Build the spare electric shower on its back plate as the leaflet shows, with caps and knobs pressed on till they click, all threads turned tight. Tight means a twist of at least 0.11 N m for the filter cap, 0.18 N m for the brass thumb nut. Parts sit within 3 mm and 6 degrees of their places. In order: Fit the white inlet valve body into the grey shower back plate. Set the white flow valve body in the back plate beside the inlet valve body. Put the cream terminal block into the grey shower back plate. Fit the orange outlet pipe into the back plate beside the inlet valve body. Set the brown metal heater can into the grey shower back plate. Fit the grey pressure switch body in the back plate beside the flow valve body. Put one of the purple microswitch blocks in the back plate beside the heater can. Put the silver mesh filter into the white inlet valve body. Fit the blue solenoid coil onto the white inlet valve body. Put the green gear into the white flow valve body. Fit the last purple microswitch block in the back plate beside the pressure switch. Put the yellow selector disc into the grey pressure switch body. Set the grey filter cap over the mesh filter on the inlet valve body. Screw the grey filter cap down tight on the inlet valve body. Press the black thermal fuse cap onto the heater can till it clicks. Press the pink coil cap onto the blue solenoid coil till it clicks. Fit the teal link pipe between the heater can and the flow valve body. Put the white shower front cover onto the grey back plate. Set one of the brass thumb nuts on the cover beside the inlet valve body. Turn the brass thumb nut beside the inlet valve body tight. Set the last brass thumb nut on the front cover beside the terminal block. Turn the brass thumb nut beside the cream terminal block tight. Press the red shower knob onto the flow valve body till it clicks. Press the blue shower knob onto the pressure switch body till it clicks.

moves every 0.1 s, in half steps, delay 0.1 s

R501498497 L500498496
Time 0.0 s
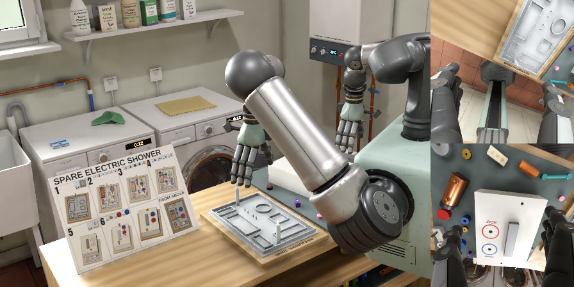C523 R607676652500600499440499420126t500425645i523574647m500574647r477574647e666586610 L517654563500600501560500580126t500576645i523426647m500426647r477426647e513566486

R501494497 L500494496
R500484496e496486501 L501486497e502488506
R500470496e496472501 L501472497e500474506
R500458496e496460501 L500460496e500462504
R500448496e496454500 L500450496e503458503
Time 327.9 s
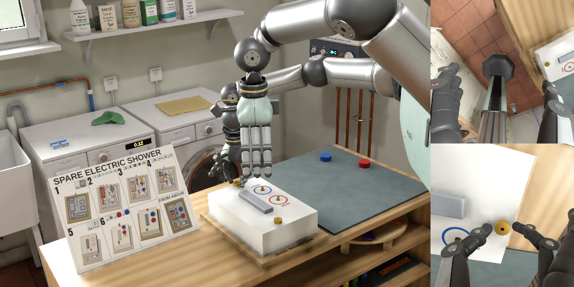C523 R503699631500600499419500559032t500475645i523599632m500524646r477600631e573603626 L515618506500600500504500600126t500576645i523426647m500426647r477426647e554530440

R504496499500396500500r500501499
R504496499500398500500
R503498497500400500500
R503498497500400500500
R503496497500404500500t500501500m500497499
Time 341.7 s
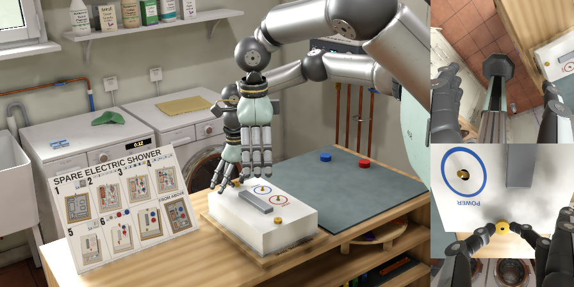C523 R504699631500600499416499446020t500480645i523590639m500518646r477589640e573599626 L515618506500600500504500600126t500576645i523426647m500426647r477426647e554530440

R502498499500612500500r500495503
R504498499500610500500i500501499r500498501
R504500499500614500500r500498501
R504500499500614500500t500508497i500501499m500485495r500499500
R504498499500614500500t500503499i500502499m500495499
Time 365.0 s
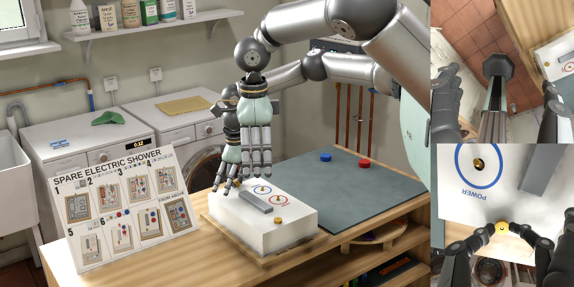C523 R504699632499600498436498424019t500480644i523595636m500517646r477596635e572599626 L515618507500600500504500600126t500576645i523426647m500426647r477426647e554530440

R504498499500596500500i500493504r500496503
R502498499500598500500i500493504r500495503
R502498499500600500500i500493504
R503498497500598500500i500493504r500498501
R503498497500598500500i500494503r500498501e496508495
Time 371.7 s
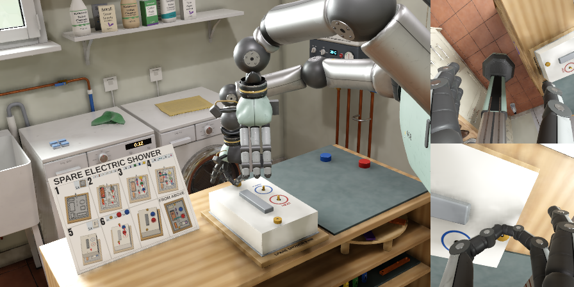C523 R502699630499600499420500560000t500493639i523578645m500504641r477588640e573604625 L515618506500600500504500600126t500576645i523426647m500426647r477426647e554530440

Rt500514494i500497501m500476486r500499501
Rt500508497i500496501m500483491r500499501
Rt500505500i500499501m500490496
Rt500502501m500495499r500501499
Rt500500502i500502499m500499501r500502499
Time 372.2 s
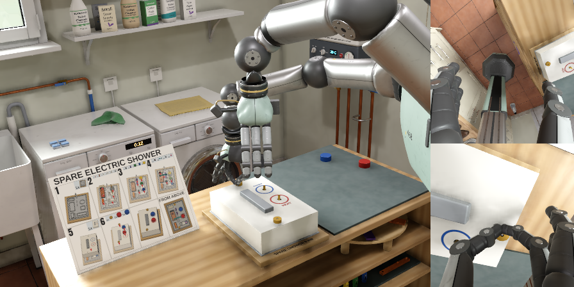C523 R503699631499600499421500561000t500492641i523574646m500504641r477586642e573604625 L515618506500600500504500600126t500576645i523426647m500426647r477426647e554530441

R510502505t500498502i500502499m500503502e490494497
R508496504t500497501i500505498m500505502r500505497e490488497
R508488504t500497501i500508497m500506502r500506496e497488499
R505478502t500497501i500510495m500506502r500507495e496486500
R505474502t500497501i500509495m500505502r500504497e497486499
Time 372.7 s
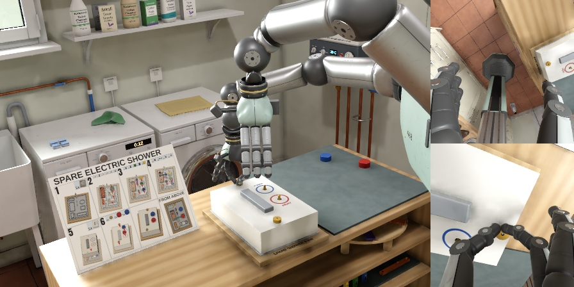C523 R503698631500600500421500561000t500488643i523580645m500506643r477588641e573602626 L515618507500600500504500600126t500576645i523426647m500426647r477426647e554530441

R505482496t500494501i500511493m500507502r500504497
R504492494t500490501i500513491m500512502r500511492
Rt500488501i500513491m500513501r500510492
Ri500511492m500510501
hold
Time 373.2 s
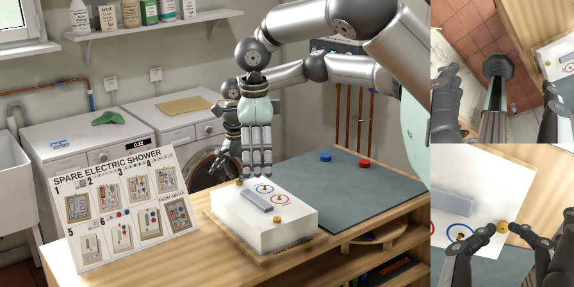C523 R504695632500600500421500561022t500480644i523596634m500519646r477595636e574600626 L515618506500600500504500600126t500576645i523426647m500426647r477426647e554530440

hold
hold
hold
Ri500502498
hold
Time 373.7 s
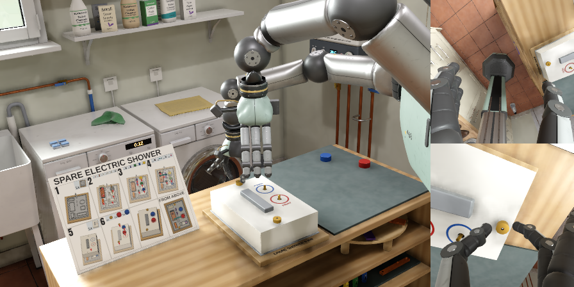C523 R504695632500600500421500561032t500474645i523601631m500524647r477596635e574600626 L515618507500600500504500600126t500576645i523426647m500426647r477426647e554530440

hold
R510498509
R517500517497500499500e500488500
R515502512
R507504502
R504512499
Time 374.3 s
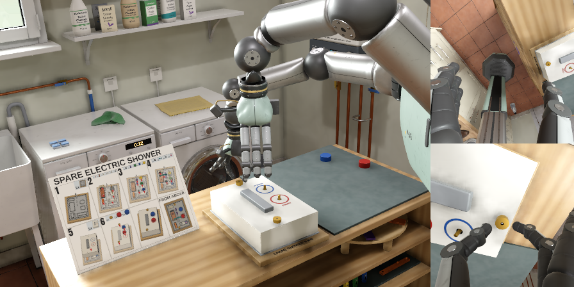C523 R506695634500600499421501561032t500474645i523601631m500524647r477596635e574598627 L515618507500600500504500600126t500576645i523426647m500426647r477426647e554530440

R501516497
R501514497
R503510497
hold
hold
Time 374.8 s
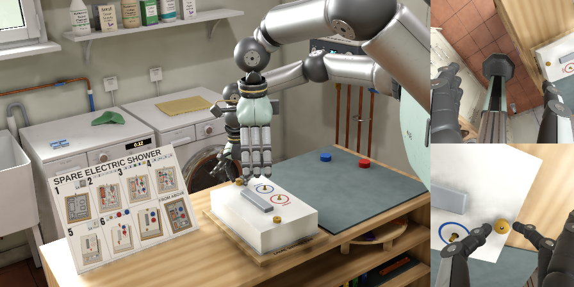C523 R506699634501600499421501561032t500474645i523601631m500524647r477596635e574600626 L515618506500600500504500600126t500576645i523426647m500426647r477426647e554530440

hold
hold
R502498499503456501500
R502498499503410501500
R504496499500392500500
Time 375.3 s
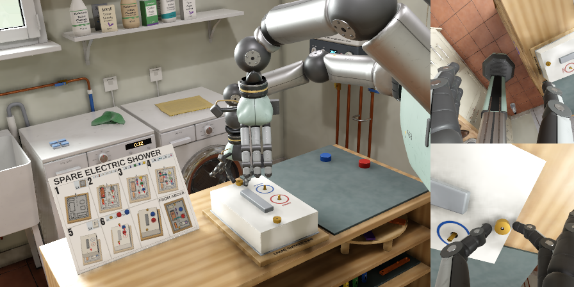C523 R506700634500600499414501551032t500474645i523601631m500524647r477596635e574600627 L515618506500600500504500600126t500576645i523426647m500426647r477426647e554530440

R503496497500402500500t500502500i500502498m500498500r500507494
R503496497500438500500t500505500m500495500
hold
Rt500505500i500502498m500495500
Rt500505500m500495500
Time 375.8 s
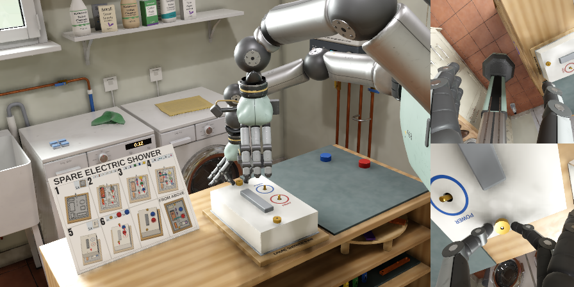C523 R506699634500600499401500485028t500476645i523601631m500522647r477600632e574598627 L515618506500600500504500600126t500576645i523426647m500426647r477426647e554530440

Rt500505500
Rt500514494i500501499m500478490r500499500
Rt500528486i500498502m500458474r500497503
Rt500535478i500495504m500450461r500494505
R503498497500502500500t500533480i500493505m500452464r500494505
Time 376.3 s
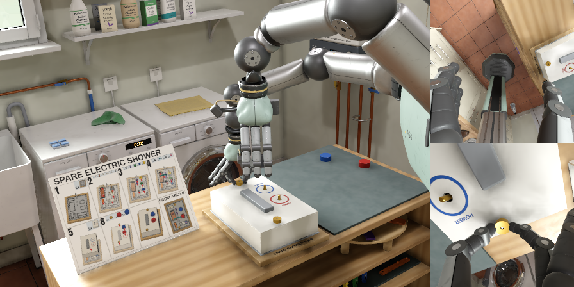C523 R506699634500600499401500485017t500481644i523599633m500517646r477598633e574598627 L515618507500600500504500600126t500576645i523426647m500426647r477426647e554530440

R503498497501506502500t500535479i500493505m500450462r500493505e493498498
R503498497501510502500t500536478i500493505m500449460r500494504e490496497
R501498497500510500500t500536477i500493504m500448458r500496503
R501498497500510500500i500493504r500495503
R501498497500508500500
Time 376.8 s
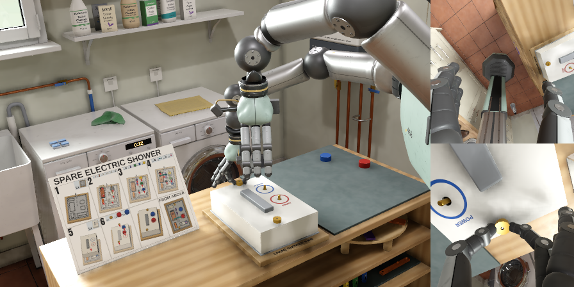C523 R506700634500600499400500492016t500482644i523589640m500517646r477590639e574597627 L515618507499600500504500600126t500576645i523426647m500426647r477426647e554530440

Ri500494503r500497502
Ri500494503r500497502
hold
Ri500496502r500499500
hold
hold
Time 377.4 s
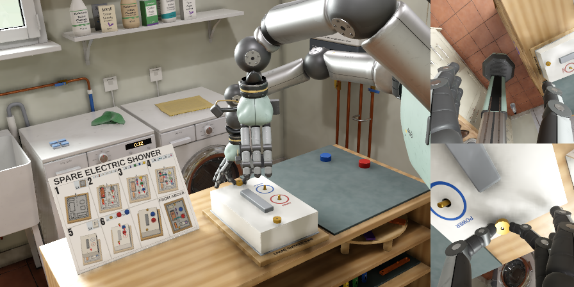C523 R506700634500600499400500495016t500482644i523580644m500517646r477585643e574598627 L515618506500600500504500600126t500576645i523426647m500426647r477426647e554530440

Rr500497501
Ri500499500r500495502
hold
Rr500495502
R501498497500508500500
R501498497500520500500
R501498497502544499500
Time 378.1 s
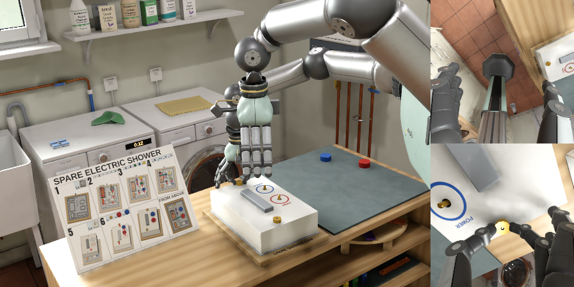C523 R506700634500600499400500495016t500482644i523577645m500517646r477579644e574598627 L515618506500600500504500600126t500576645i523426647m500426647r477426647e554530440

R501498497502564499500
R500498496500564500500
R500498496500552500500
R501498497500532500500
hold
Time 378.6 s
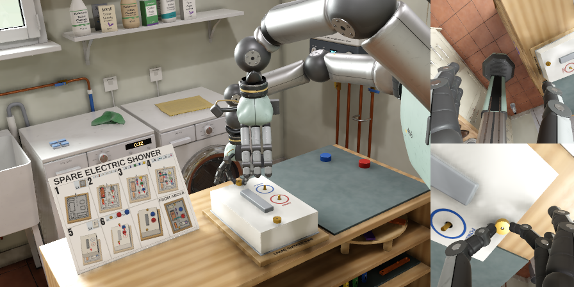C523 R506700634500600500409500541017t500482644i523577645m500517646r477578645e574600627 L515618507500600500504500600126t500576645i523426647m500426647r477426647e554530440

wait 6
Rt500532482m500453467
Rt500514494m500477490
Rt500499500m500499500
R501498497m500500501
Rm500501500
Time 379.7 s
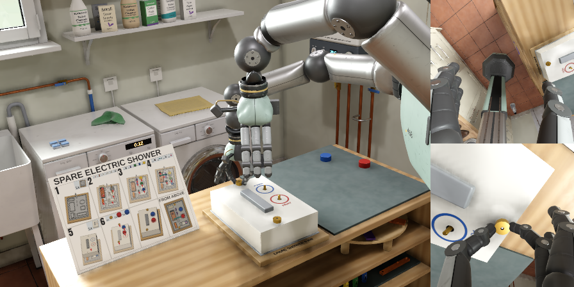C523 R506700634500600500411500545018t500481644i523577645m500517646r477578645e574600627 L515618506500600500504500600126t500576645i523426647m500426647r477426647e554530440

Rt500500499
Rt500499499m500501499
Rt500495500i500506497m500505500r500506497
Rt500494501i500513493m500506500r500513493
Rt500494501i500514492r500514492
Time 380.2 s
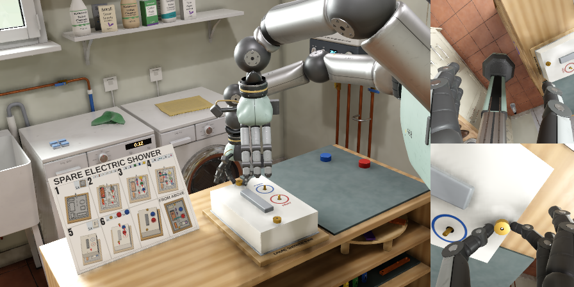C523 R506700634500600500411500546025t500478644i523578645m500520646r477579644e574600627 L515618507500600500504500600126t500576645i523426647m500426647r477426647e554530440

R504496499t500497501i500514492m500502500r500516490
R504478499i500511492r500513491
R508456499i500510492r500510493
R534448506500502500500
R571452518t500499500i500502498m500502500r500503498
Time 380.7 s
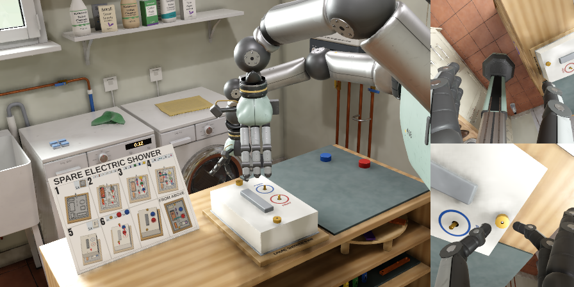C523 R507694635500600500411500546034t500473645i523597634m500525646r477601631e576598628 L515618507500600500504500600126t500576645i523426647m500426647r477426647e554530440

R603466530500504500500t500495500m500505500
R617482533500506500500t500492500m500508500
R622490536499506498500t500490500i500504497m500510500r500501499
R620494535497506499500i500505496m500507500r500502498
R616494531498506501500
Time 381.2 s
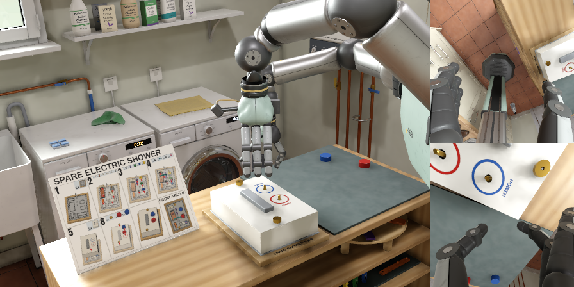C523 R535688644500600500414500550049t500466645i523596635m500533647r477601631e602595638 L515618507500600500504500600126t500576645i523426647m500426647r477426647e554530440

R619494533500506500500i500504496
R620496535i500504496e604496500 Le498502507
R621496534499504498500
R619496533498506501500e593486487 Le498502507
R624496535500506500500e589460480 Le498502507
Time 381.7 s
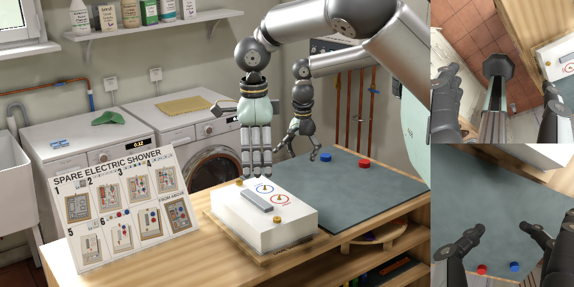C523 R567687654500600499416500554055t500463645i523599633m500535647r477601631e632593639 L515618506500600500504500600126t500576645i523426647m500426647r477426647e554530440

R620494536500506500500e575448477
R616494536500506500500e571460474
R617494533500506500500e568472470
R621494534500506500500e567476467
R620496535500504500500e560480467
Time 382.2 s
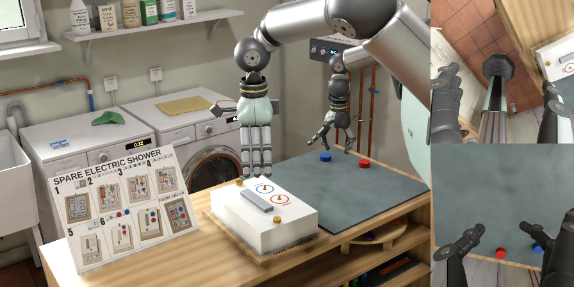C523 R596686663499600499419500559055t500463645i523599633m500535647r477601631e656582632 L515618506500600500504500600126t500576645i523426647m500426647r477426647e554530440

R620498535500506500500e549488471
R618500535500506500500
R610504532500504500500
R590516524502504499500
R564528517502504499500
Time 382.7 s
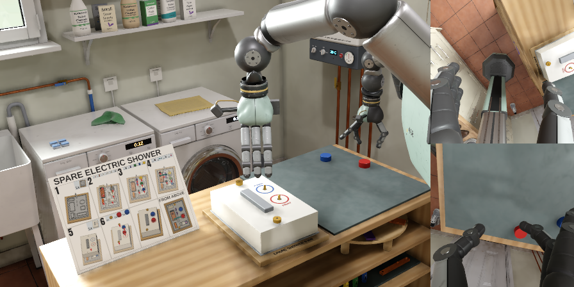C523 R630687674499600499422500563055t500463645i523599633m500535647r477601631e670578624 L515618506500600500504500600126t500576645i523426647m500426647r477426647e553530440

R533524509
R511508502
hold
hold
hold
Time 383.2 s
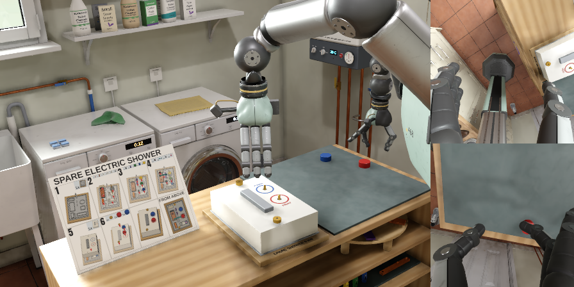C523 R636691676499600500423500563055t500463645i523599633m500535647r477601631e671579623 L515618507500600500504500600126t500576645i523426647m500426647r477426647e553530440

hold
B500497499
B501489500
B502477500
B503466500
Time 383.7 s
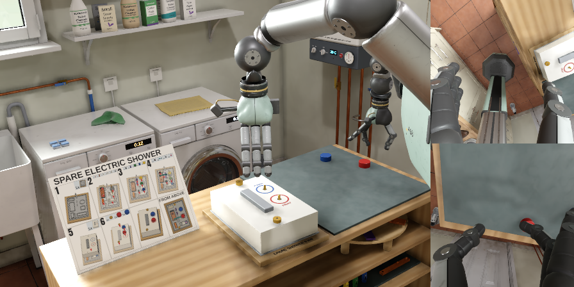C523 R636690678499600500423499564055t500463645i523599633m500535647r477601631e671579625 L515618508500600501504499600126t500576645i523426647m500426647r477426647e553530442

B504459500
B505455501
B504457500
B503466500
B502478500
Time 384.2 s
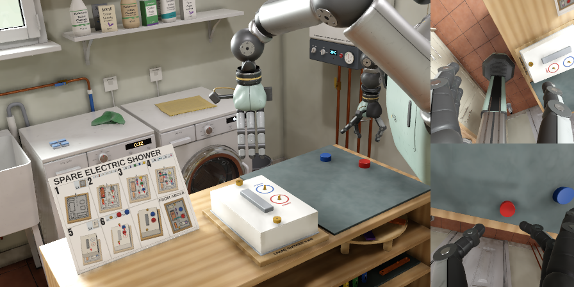C523 R635692703500600499423500564055t500463645i523599633m500535647r477601631e669579647 L514618534500600500504500600126t500576645i523426647m500426647r477426647e552530464

B501490500
hold
hold
hold
hold
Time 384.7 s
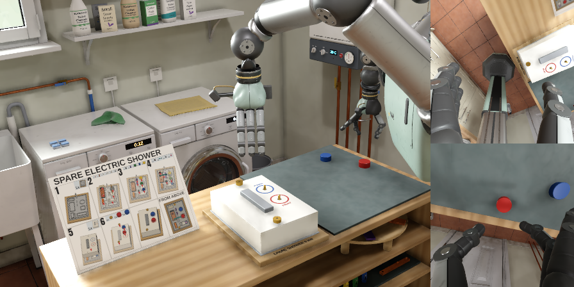C523 R635690704500600500423499564055t500463645i523599633m500535647r477601631e670578652 L514618534500600501504499600126t500576645i523426647m500426647r477426647e552530468

hold
hold
hold
hold
hold
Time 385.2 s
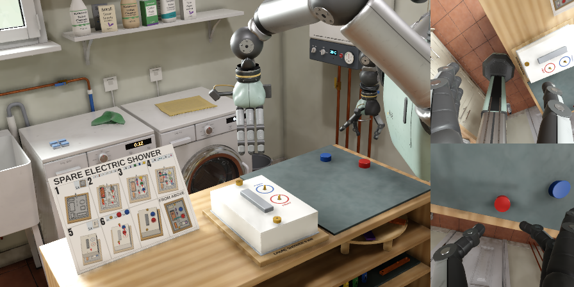C523 R635691706500600500423500564055t500463645i523599633m500535647r477601631e670579652 L514618537500600500504500600126t500576645i523426647m500426647r477426647e552530470

R500496496501504502500
R499504498501508502500
R500538496501512502500
R500574494501514502500
R498582494503510501500
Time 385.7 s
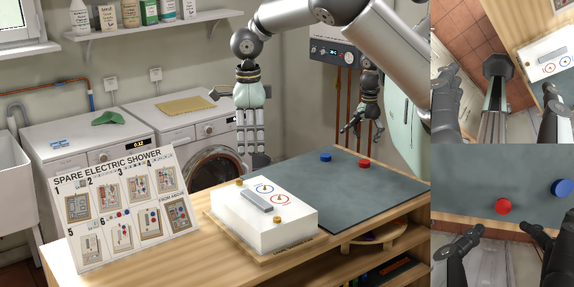C523 R634696705498600500427499569055t500463645i523599633m500535647r477601631e670581652 L513618536500600500504500600126t500576645i523426647m500426647r477426647e552530470

R500574496503504501500
R502556495
R502538495
R503518497
R501504497
